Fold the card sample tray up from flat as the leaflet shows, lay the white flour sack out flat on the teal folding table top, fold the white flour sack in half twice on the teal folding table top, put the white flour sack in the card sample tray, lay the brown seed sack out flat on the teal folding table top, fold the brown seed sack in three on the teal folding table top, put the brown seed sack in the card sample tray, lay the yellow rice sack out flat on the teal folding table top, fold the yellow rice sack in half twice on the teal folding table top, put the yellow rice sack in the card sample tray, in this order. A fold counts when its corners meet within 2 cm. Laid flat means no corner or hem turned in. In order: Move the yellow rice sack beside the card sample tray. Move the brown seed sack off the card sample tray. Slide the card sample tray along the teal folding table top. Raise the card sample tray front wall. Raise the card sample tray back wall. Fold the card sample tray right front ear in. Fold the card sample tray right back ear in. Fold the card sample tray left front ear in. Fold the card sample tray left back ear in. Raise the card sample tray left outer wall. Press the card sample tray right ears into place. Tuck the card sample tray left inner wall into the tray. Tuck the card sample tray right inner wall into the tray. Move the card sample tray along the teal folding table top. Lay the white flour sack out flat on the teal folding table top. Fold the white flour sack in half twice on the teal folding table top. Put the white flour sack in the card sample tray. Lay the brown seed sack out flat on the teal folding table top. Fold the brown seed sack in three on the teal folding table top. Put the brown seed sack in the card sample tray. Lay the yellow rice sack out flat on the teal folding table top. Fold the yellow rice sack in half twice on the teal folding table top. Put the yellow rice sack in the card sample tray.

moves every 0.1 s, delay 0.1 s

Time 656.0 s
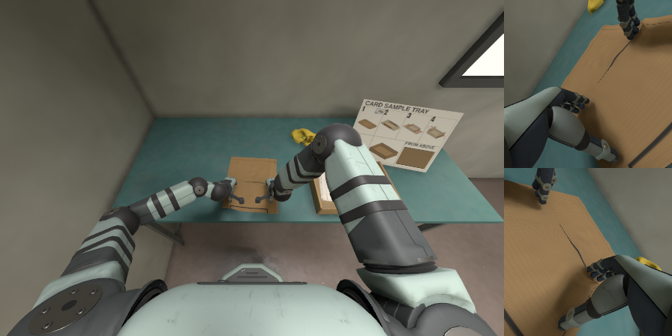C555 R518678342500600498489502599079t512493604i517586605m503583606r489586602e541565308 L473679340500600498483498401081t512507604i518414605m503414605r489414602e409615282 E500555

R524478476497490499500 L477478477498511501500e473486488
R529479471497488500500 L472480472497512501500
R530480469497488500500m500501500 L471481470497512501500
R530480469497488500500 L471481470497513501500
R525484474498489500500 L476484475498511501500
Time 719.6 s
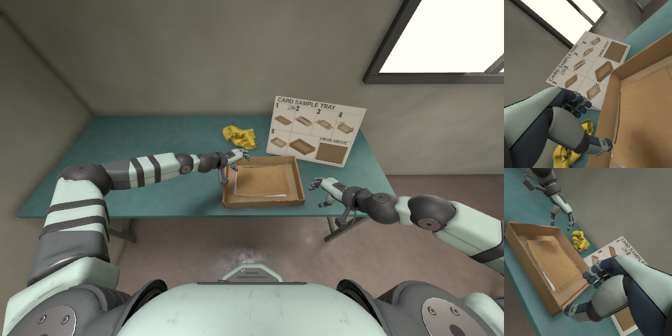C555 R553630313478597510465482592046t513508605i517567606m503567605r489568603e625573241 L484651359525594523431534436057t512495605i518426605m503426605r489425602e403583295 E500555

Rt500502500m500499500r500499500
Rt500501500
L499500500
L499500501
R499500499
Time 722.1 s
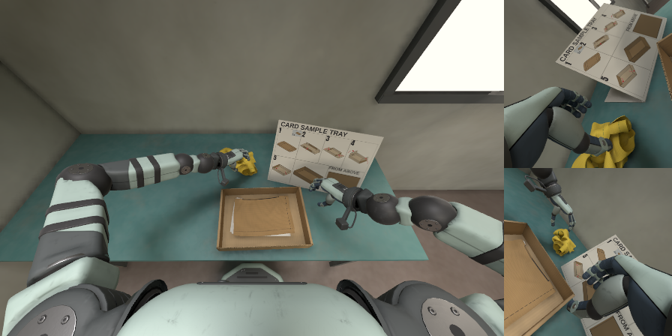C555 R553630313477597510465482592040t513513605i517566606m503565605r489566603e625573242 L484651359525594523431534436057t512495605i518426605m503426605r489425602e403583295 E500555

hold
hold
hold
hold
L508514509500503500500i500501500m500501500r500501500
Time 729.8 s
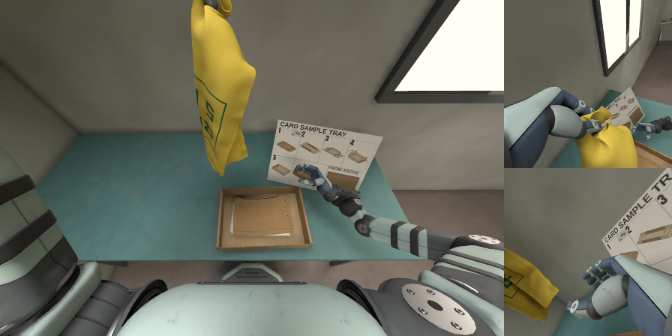C555 R540624330403476499499500600040t513513605i517566606m503565605r489566603e616597262 L482516340550582472451500413000t512469605i518457606m503456606r489461602e431512275 E500555

hold
L501500497
hold
L499500497
hold
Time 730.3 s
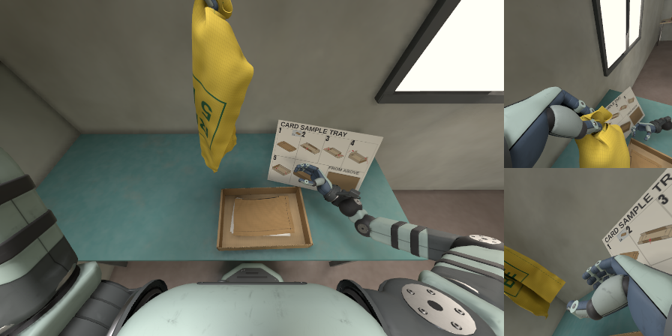C555 R540624330403476499499500600040t513513605i517566606m503565605r489566603e616597261 L482516340550582472451500413000t512469605i518457606m503456606r489461602e431512275 E500555

hold
hold
hold
hold
hold
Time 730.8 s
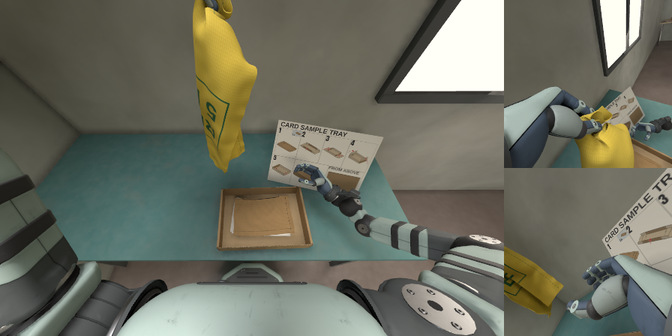C555 R540624330403476499499500600040t513513605i517566606m503565605r489566603e616597261 L482516340550582472451500413000t512469605i518457606m503456606r489461602e431512275 E500555

B498505500
B495513500
B492522500
L492499496 B488530500
L493500496500500499500 B485538499
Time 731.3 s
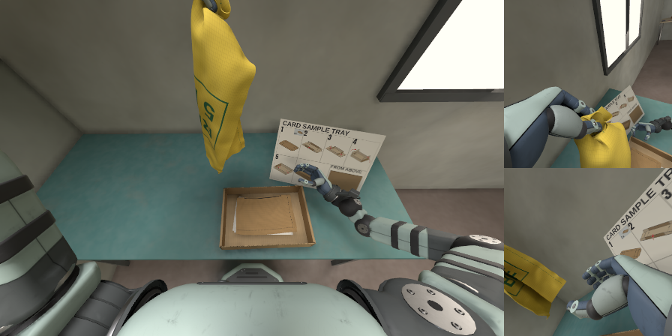C555 R539624330403476499499500600040t513513605i517566606m503565605r489566603e614597261 L481516339549582472451500413000t512469605i518457606m503456606r489461602e428512274 E500555

L496500497 B483545499
L499500498 B481551499
B479556499
R499499499 B477560499
B476562499
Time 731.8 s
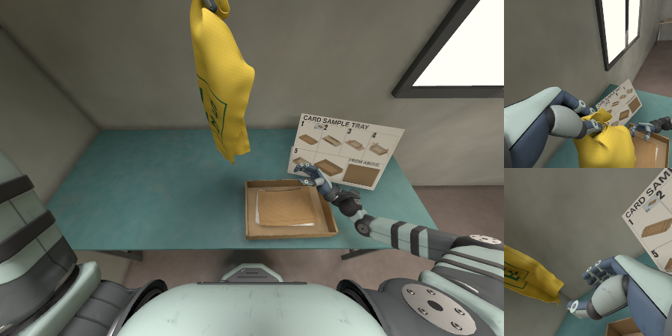C555 R540624330403476499499500600040t513513605i517566606m503565605r489566603e615597261 L482516340550582472451500413000t512469605i518457606m503456606r489461602e430512275 E500555

B476563499
B476564499
B476564499
B476561499
B477558499
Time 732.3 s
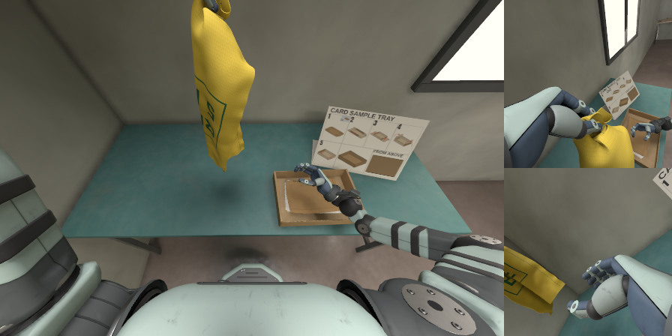C555 R540624330403476499499500600040t513513605i517566606m503565605r489566603e616597261 L482516340550582472451500413000t512469605i518457606m503456606r489461602e431512276 E500555

B480554499
B482548500
B484542500
B487534499
B490527499
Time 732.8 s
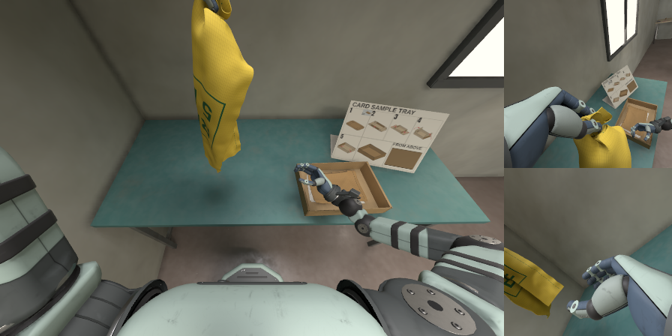C555 R541624331403476499499500600040t513513605i517566606m503565605r489566603e617597262 L482516340550582472451501413000t512469605i518457606m503456606r489461602e432512276 E500555

B493518500
B496509500
hold
hold
hold
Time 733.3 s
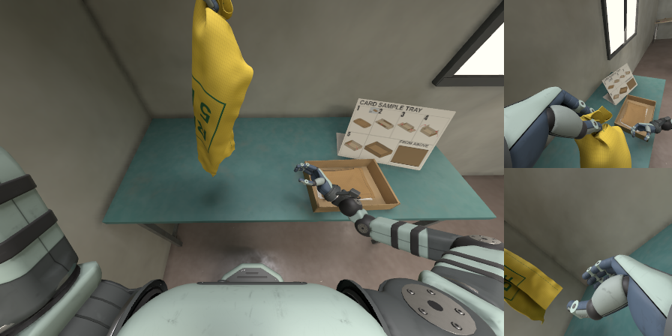C555 R541624331403476499499500600040t513513605i517566606m503565605r489566603e617597262 L482516340550582472451500413000t512469605i518457606m503456606r489461602e432512276 E500555

hold
hold
hold
hold
hold
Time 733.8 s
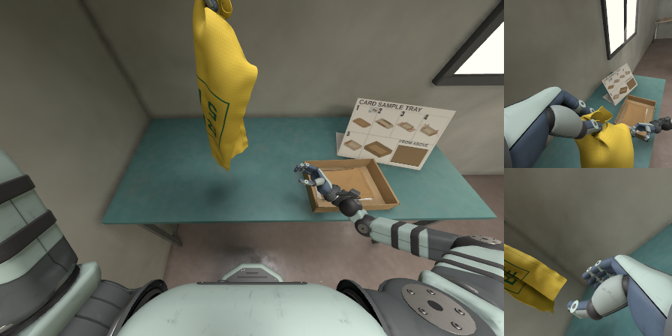C555 R540624330403476499499500600040t513513605i517566606m503565605r489566603e616597261 L482516340550582472451500413000t512469605i518457606m503456606r489461602e431512275 E500555

hold
hold
hold
hold
hold
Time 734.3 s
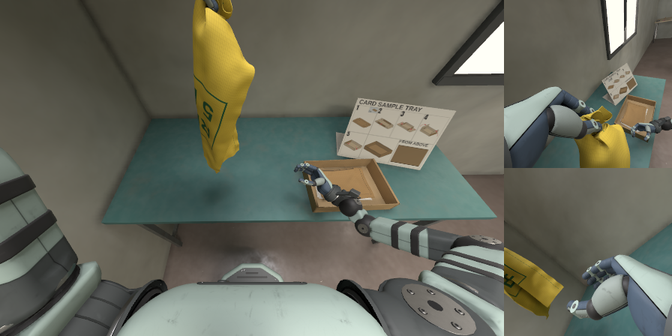C555 R540624330403476499499500600040t513513605i517566606m503565605r489566603e616597261 L482516340550582472451500413000t512469605i518457606m503456606r489461602e431512275 E500555

hold
hold
hold
hold
hold
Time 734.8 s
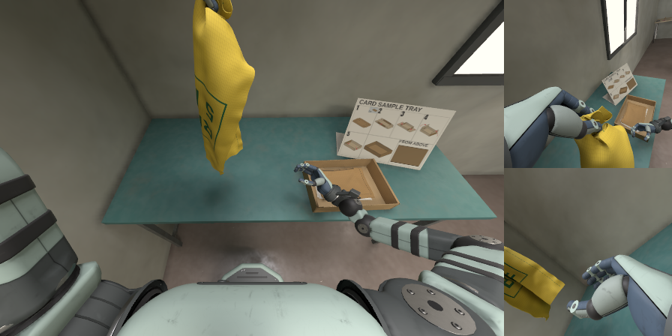C555 R540624330403476499499500600040t513513605i517566606m503565605r489566603e616597261 L482516340550582472451500413000t512469605i518457606m503456606r489461602e431512275 E500555

hold
hold
hold
hold
hold
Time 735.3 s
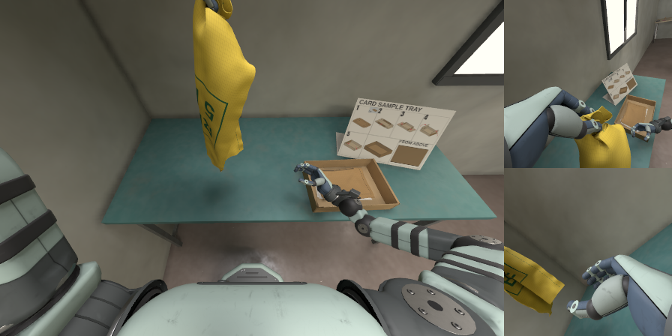C555 R540624330403476499499500600040t513513605i517566606m503565605r489566603e616597261 L482516340550582472451500413000t512469605i518457606m503456606r489461602e431512275 E500555

hold
hold
hold
hold
hold
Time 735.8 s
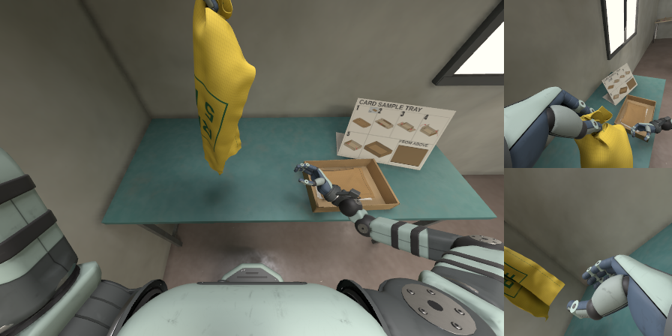C555 R540624330403476499499500600040t513513605i517566606m503565605r489566603e616597261 L482516340550582472451500413000t512469605i518457606m503456606r489461602e431512275 E500555

hold
hold
hold
hold
hold
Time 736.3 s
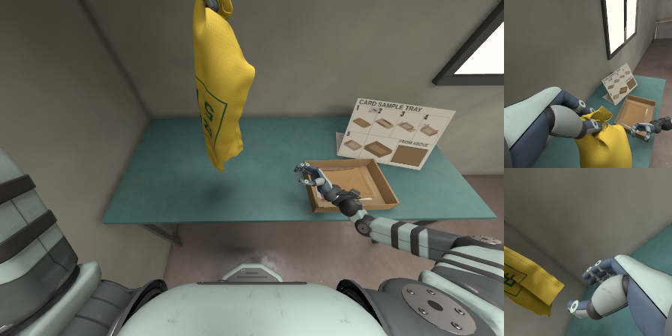C555 R540624330403476499499500600040t513513605i517566606m503565605r489566603e616597261 L482516340550582472451500413000t512469605i518457606m503456606r489461602e431512275 E500555

hold
hold
hold
hold
hold
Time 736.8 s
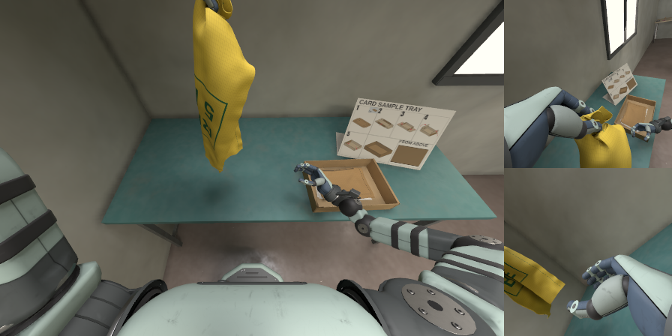C555 R540624330403476499499500600040t513513605i517566606m503565605r489566603e616597261 L482516340550582472451500413000t512469605i518457606m503456606r489461602e431512275 E500555

hold
hold
hold
hold
hold
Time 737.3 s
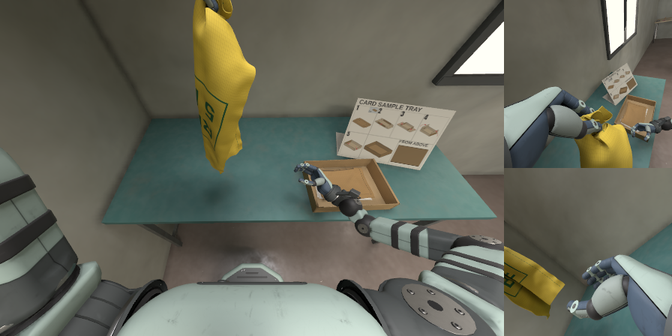C555 R540624330403476499499500600040t513513605i517566606m503565605r489566603e616597261 L482516340550582472451500413000t512469605i518457606m503456606r489461602e431512275 E500555

hold
hold
hold
hold
hold
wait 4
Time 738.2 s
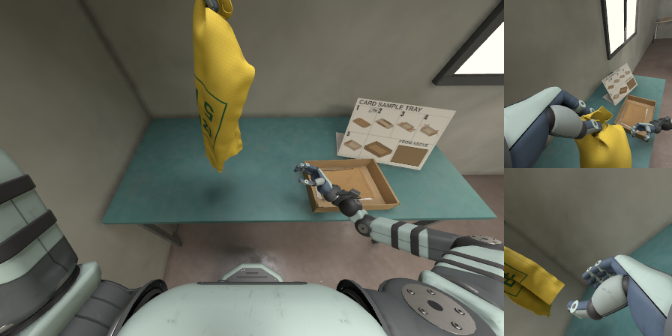C555 R540624330403476499499500600040t513513605i517566606m503565605r489566603e616597261 L482516340550582472451500413000t512469605i518457606m503456606r489461602e431512275 E500555

hold
R484504501495492504500t500501500i500498500m500499500r500498500 L504498498
R470509504489484508500t500503500 L509496498
R464512506487480509500t500509499i500494499m500498500 L512496499
R464512505488481509500t500502500i500498500m500499500 L512497499
R464511504488481509500t500499500i500501500 L512496498
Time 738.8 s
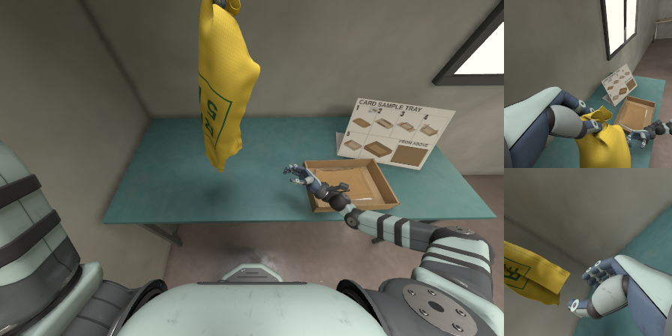C555 R530627332407466484479512597035t513516605i517563606m503564605r489564603e610602269 L486515340550582472451500413000t512469605i518457606m503456606r489461602e434511276 E500555

R464511504488481509500 L511496497
R464509504488481509500 L510496497
R464508504488482509500 L510497498
R465505505488482508500 L510497498
R466502506488482508500 L509497498
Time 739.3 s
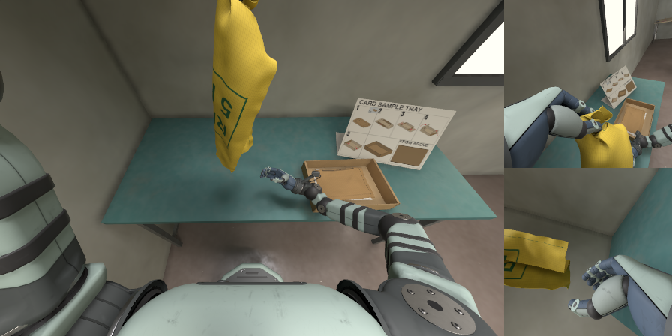C555 R512632334425444465444526578036t513516605i517564606m503564605r489564603e592615280 L493513340550582472451500413000t512469605i518457606m503456606r489461602e440511276 E500555

R466501506489483508500 L509497498
R466500505489484508500 L509497498
R466500505489483508500 L508497498
R467500505490484508500 L508497498
R480499502494491505500 L504498498
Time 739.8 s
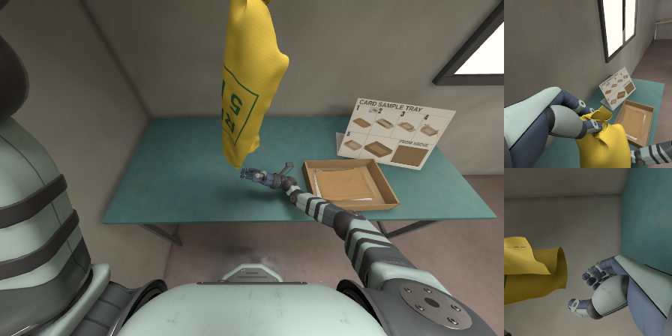C555 R494633337449425458417530548036t513515605i517564606m503564605r489564603e565625286 L498512340550582472451500413000t512469605i518457606m503456606r489461602e445511276 E500555

R493499499
hold
hold
L501500498
hold
